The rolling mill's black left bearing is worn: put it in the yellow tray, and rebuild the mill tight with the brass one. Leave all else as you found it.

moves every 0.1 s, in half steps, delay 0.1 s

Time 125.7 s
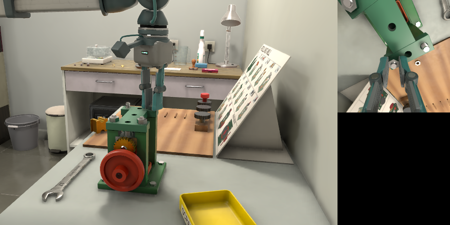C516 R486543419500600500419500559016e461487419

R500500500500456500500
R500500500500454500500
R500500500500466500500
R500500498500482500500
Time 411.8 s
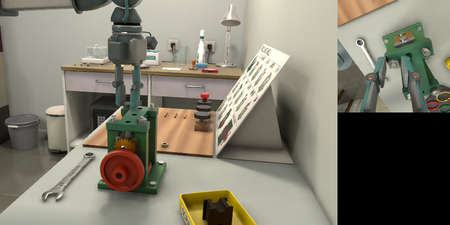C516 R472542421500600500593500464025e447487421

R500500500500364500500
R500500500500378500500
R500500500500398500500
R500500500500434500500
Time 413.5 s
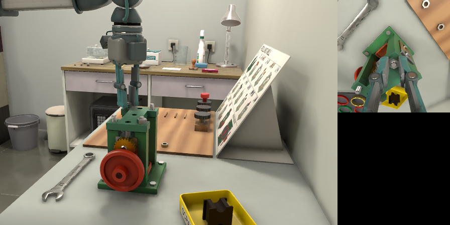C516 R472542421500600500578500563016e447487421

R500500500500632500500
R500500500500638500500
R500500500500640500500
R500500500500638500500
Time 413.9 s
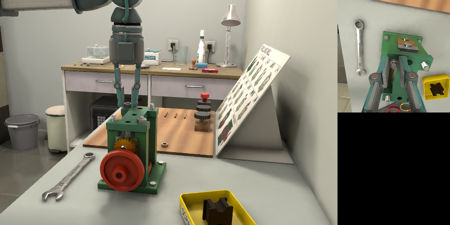C516 R472542421500600500600500493016e447487421

R500500500500638500500
R500500500500640500500
R500500500500640500500
R502500500500640500500
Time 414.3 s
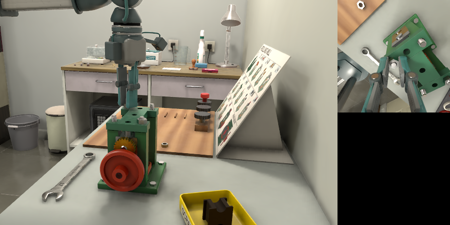C516 R472542421500600500562500422016e447487421

R502500500500640500500
R502500500500640500500
R502500500500640500500
R502500500500640500500
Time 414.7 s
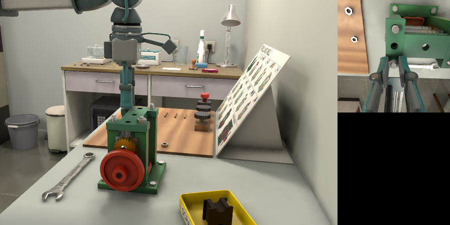C516 R472542421500600500483500401016e447487421

R502500500500638500500
R502500500500638500500
R502500500500640500500
R500500500500640500500
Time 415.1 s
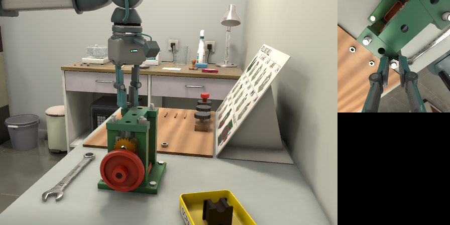C516 R472542421500600500416500446016e447487421

R500500500500640500500
R500500500500640498500
R500500500500640498500
R500500500500640500500
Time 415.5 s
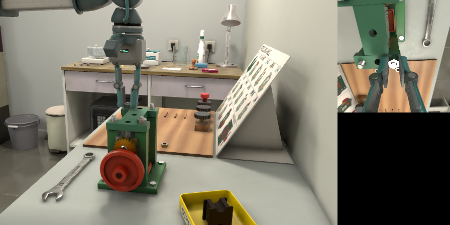C516 R472542421500600500403500526016e447487421

R500500500500636500500
R500500500500622500500
R500500500500602500510
R500500500500566500509
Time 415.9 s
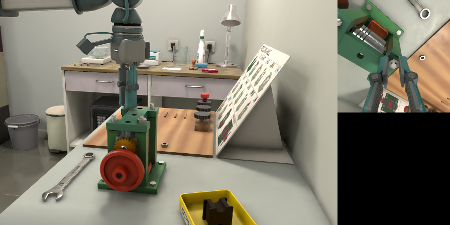C516 R472542421500600500452500588016e447487421

R500500500500534500500
hold
R500500500500496500500
R500500500500458500500
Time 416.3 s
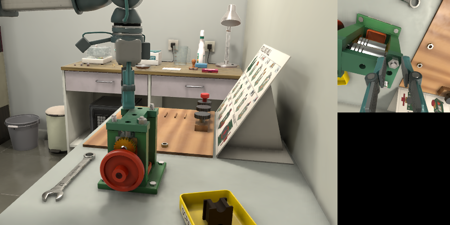C516 R472542421500600500480500598025e447487421

R500500500500416500500
R500500500500384500500
R500500500500370500500
R500500500500364500500
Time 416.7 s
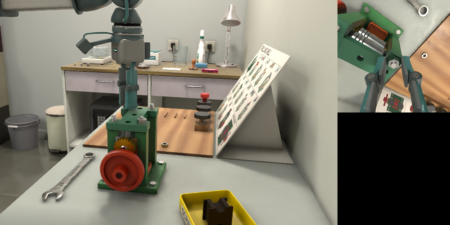C516 R472542421500600500444500583025e447487421

R500500500500360500500
R500500500500360500500
R500500500500360500500
R500500500500360500500
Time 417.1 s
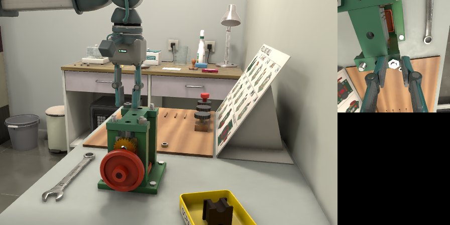C516 R472542421500600500401500515025e447487421

R500500500500360500500
R500500500500360500500
R500500500500362500500
R500500500500362500500
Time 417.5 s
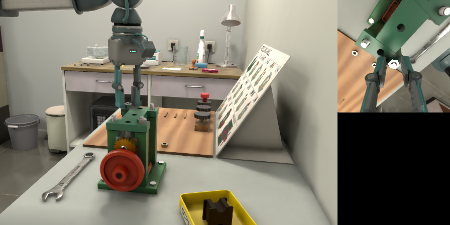C516 R472542421500600500423500437025e447487421

R500500500500360500500
R500500500500360500500
R500500500500360500500
R500500500500362500500
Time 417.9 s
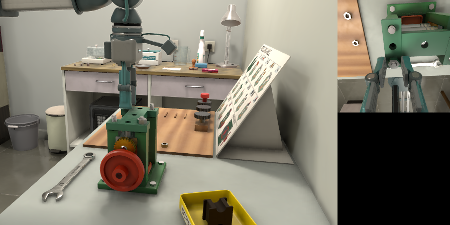C516 R472542421500600500495500400025e447487421

R500500500500360500500
R500500500500360500500
R500500500500360500500
R500500500500362500500
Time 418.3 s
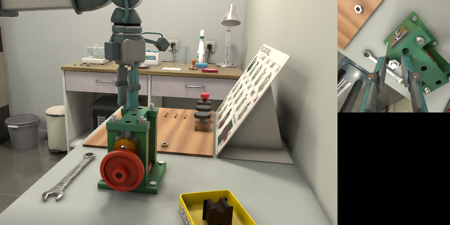C516 R472542421500600500571500429025e447487421

R500500500500362500500
R500500500500360500500
R500500500500362500500
R500500500500376500500
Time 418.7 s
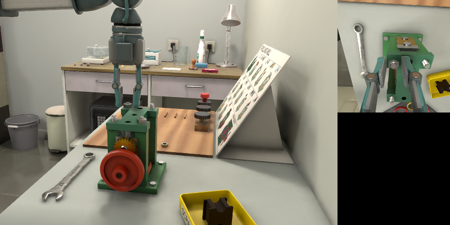C516 R472542421500600500600500504025e447487421

R500500500500398500500
R500500500500434500500
hold
hold
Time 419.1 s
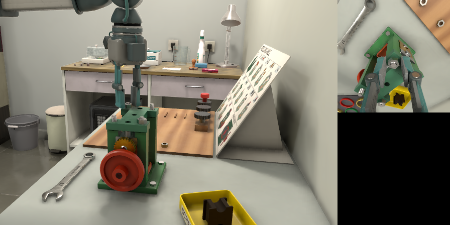C516 R472542421500600500578500563025e447487421

R500500500500498500475
hold
hold
hold
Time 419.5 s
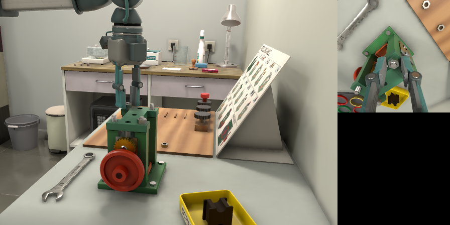C516 R472542421500600500574500567021e447487421

hold
hold
hold
hold
R500500500500538500500
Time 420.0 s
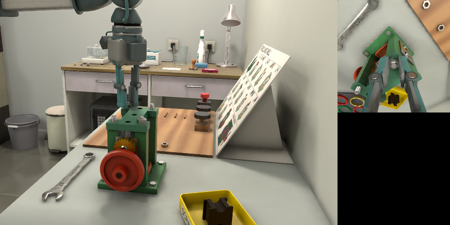C516 R472542421500600500575500567016e447487421

R500502500500578500500
R500502500500610500500
R500502500500620500500
R500502500500626500500
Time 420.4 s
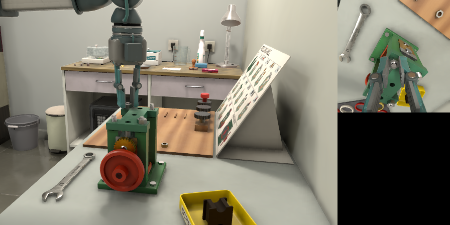C516 R472542421500600500593500536016e447487421

R500502500500628500500
R500502500500628500500
R500502500500628500500
R500502500500628500500
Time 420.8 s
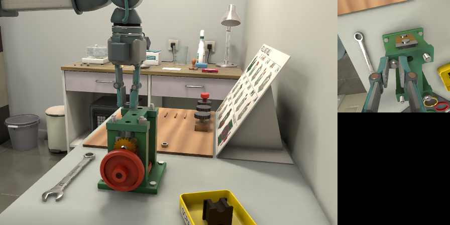C516 R472542421500600500593500462016e447487421

R500502500500628500500
R500502500500628500500
R500502500500628500500
R500502500500628500500
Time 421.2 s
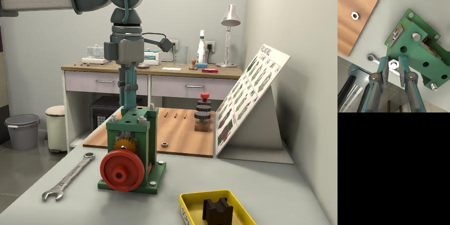C516 R472542421500600500541500409016e447487421

R500502500500628500500
R500502500500628500500
R500502500500630500500
R500502500500630500500
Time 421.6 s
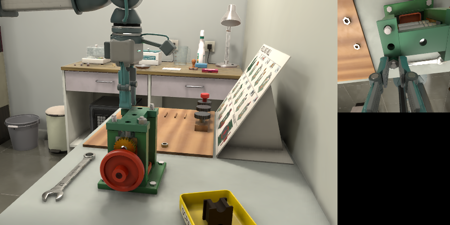C516 R472542421500600500466500406016e447487421

R500502500500628500500
R500502500500628500500
R500502500500626500500
R500502500500614500500
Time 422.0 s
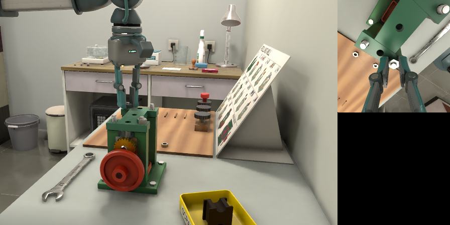C516 R472542421500600500410500456016e447487421

R500502500500598500500
R500502500500582500500
R500502500500570500500
R500502500500560500500
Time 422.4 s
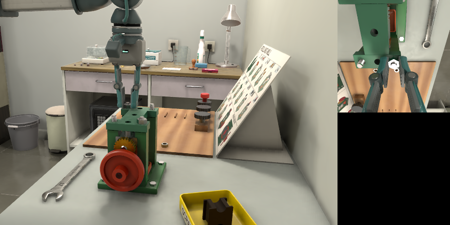C516 R472542421500600500401500517016e447487421

R500502500500552500500
R500502500500544500500
R500500500500536500500
R500500500500524500500
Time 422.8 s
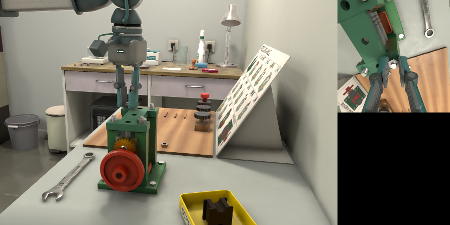C516 R472542421500600500412500547016e447487421

hold
hold
hold
R500500500500502500510
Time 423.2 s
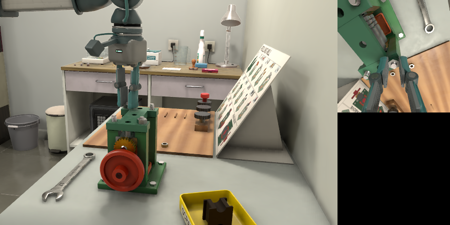C516 R472542421500600500417500555017e447487421

hold
hold
hold
hold
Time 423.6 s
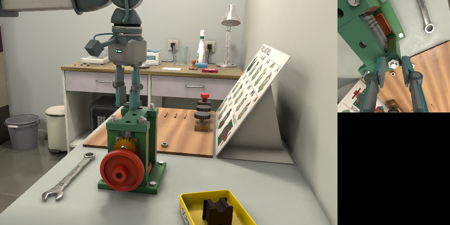C516 R472542421500600500417500556027e447487421

hold
R500486500
R500468502500496500500
R502454512500478500500
R501452524500452500500
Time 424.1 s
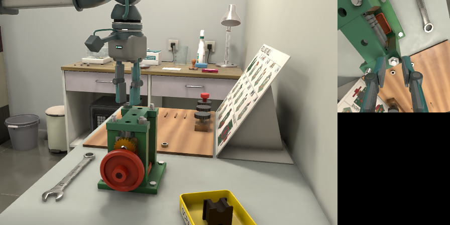C516 R472539421500600500416500555027e447485421

R502472542500420500500
R502498555500396500500
R504532564500380500500
R505558566500374500500
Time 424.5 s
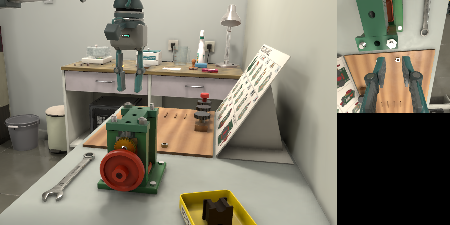C516 R472535428500600500400500510027e447481426

R503582567500372502500
R502600565500374502500
R502608563500376500500
R504610560502382500500
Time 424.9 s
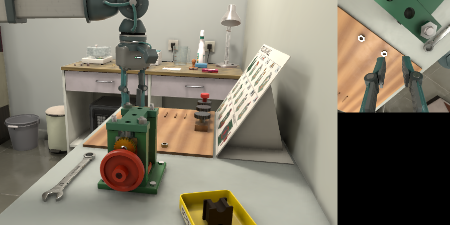C516 R473550440500600499421499439027e448491436

R502598555502396500500
R502582544500412500500
R500558533500434500500
R500538522500456500500
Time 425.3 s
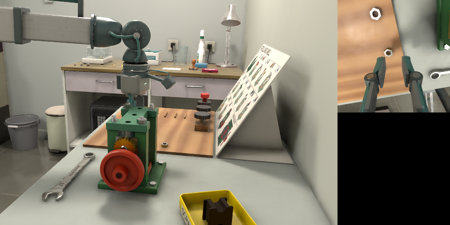C516 R474566449500600500470500404027e449506445

R500520512500476500500
hold
R500502502
hold
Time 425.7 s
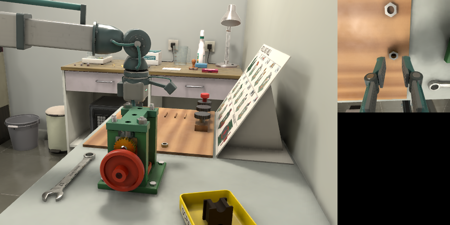C516 R474570451500600499485499401027e449511447

hold
R500514500
R502528500
R502538500500498500500
R502536500
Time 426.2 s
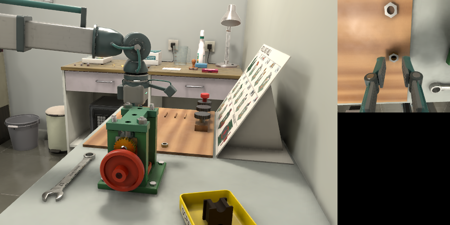C516 R474573451500600500485500401027e449513447

R500524500
R500512500
hold
hold
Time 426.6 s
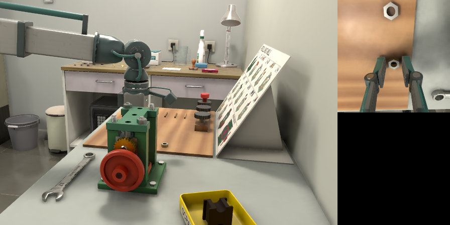C516 R474577451500600500486500401027e449517447

R500500500500500500473
hold
hold
hold
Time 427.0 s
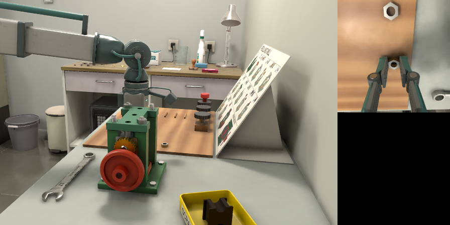C516 R474577451500600500486500401016e449517447

hold
hold
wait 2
R500484500
R502464498500496500500
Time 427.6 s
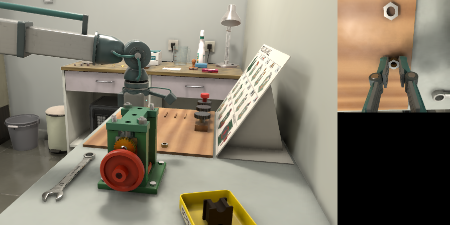C516 R474577451500600500486500401016e449517447

R504438491500482500500
R507420482500462500500
R512412467500432500500
R516408454500406500500
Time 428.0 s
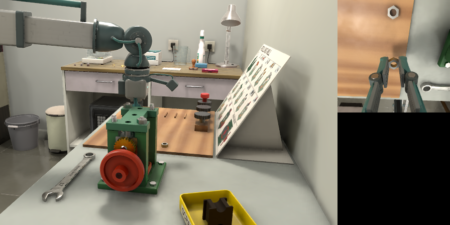C516 R475566449500600500500500400016e450509446

R520406443500386502500
R523404439500374502500
R524404436500366500500
R524408436500364500500
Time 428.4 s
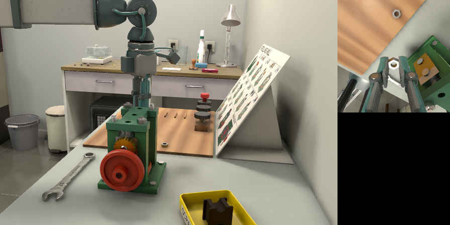C516 R478550440500600500562500422016e453495438

R522418437500364500500
R522430437500364500500
R523448439500366500500
R523464441500372500500
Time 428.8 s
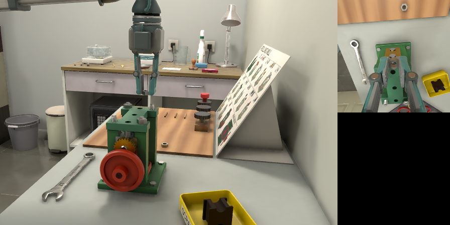C516 R482535429500600500600500492016e457482429

R518488448500390500500
R514508459500410500500
R509528474500442498500
R506534487
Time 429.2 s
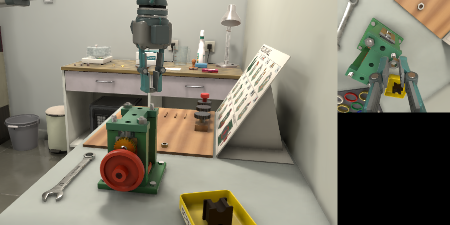C516 R485534420499600500585500553016e460479420

R501528496
R500514500498498500500
hold
hold
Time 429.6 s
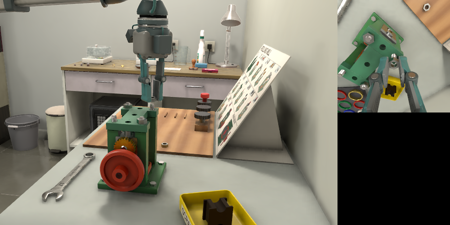C516 R486538419500600500581500559016e461483419

R500500500
hold
R500504500
R500506500
R500508500
R500508500
